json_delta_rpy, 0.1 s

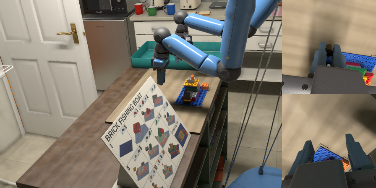R 521 52 993, 0 0 -100, -31 -95 0, 62. L 427 313 995, 11 4 -99, 45 -89 2, 14. Base. Camera -580 1247 1657, 69 -55 -46, -67 -74 -11

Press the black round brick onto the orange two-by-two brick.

{"right": {"position": {"x": 19.8, "y": -14.6, "z": -4.3}}, "left": {"position": {"x": -8.3, "y": -25.6, "z": 5.7}, "rotation": {"roll": -0.5, "pitch": -1.1, "yaw": 0.0}, "grip": 0.00}}
